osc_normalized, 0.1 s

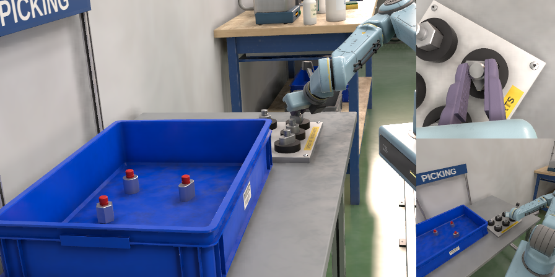R 321 -346 66, 29 -71 -64, -93 -37 0, 17. Base. Camera 652 1331 542, -4 -95 -30, -99 7 -8

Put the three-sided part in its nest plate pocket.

[0.000, 0.000, 0.000, 0.000, 0.000, 0.000, 0.00, 0.000, 0.000, 0.000]
